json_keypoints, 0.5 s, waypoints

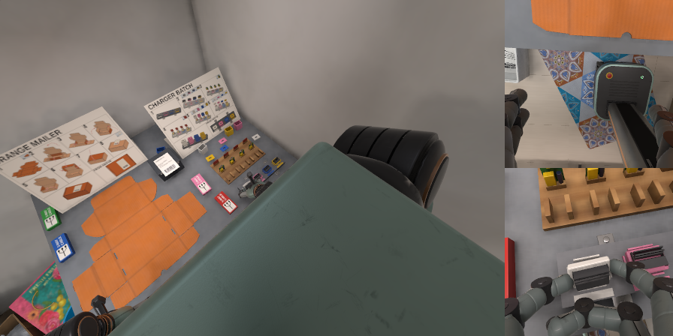R 362 -275 35, 57 -10 -82, -16 -99 2, 11, tips 0 -24 138, 12 29 147, -12 -21 97. L 250 270 141, 0 0 -100, 0 -100 0, 126, tips 0 75 145, 12 -74 147, -12 -74 147. Base. Camera 98 -45 817, 36 -35 -86, -69 -72 0
{"right": {"points": [294.1, -262.7, 133.0, 364.7, -259.9, 34.8, 359.9, -290.5, 35.3], "thumb": [0.0, -24.5, 137.7], "index": [11.5, 28.6, 147.4], "middle": [-11.5, -21.4, 97.4]}, "left": {"points": [250.0, 270.2, 260.7, 249.9, 197.1, 140.7, 249.9, 343.2, 140.6], "thumb": [0.0, 75.1, 145.4], "index": [11.5, -74.1, 146.5], "middle": [-11.5, -74.1, 146.5]}, "base": [0.0, 0.0, 0.000]}

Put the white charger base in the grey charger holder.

{"right": {"points": [293.8, -264.1, 136.5, 363.4, -266.8, 38.3, 360.3, -286.5, 38.7], "thumb": [0.0, -16.6, 135.6], "index": [11.5, 21.8, 146.2], "middle": [-11.5, -21.3, 97.4]}, "left": {"points": [250.5, 268.6, 260.9, 250.4, 195.6, 140.9, 250.5, 341.7, 141.0]}, "base": [0.0, -0.2, -0.001]}
